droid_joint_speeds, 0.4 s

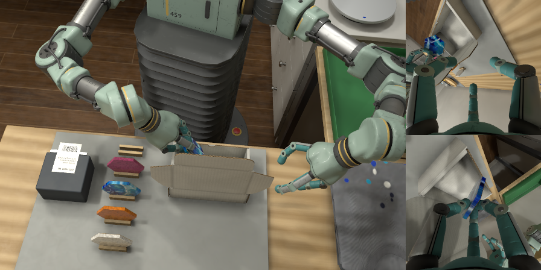R joints 79 9 -68 84 -109 100 94, 460 122 966, -26 52 -81, -54 62 57, 5, tips 0 -15 147, 8 4 145, -6 4 146. L joints 88 68 -68 84 -103 114 79, 500 383 1033, 12 -52 -85, -6 85 -53, 69, tips 0 43 147, 37 -22 147, -37 -21 147. Torso joints 310. Camera 948 272 1854, -51 -12 -85, -31 95 6

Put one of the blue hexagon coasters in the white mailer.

[-0.23, -0.10, 0.18, 0.05, -0.16, -0.28, 0.75, 1.00, -0.001, 0.002, -0.003, 0.000, 0.000, 0.000, 0.000, 0.000, 0.000, -0.08, 0.01, 0.05, 0.02, 0.05, -0.08, 0.29, 0.51, 0.000, 0.000, 0.000, 0.000, 0.000, 0.000, 0.000, 0.000, 0.000, 0.000]
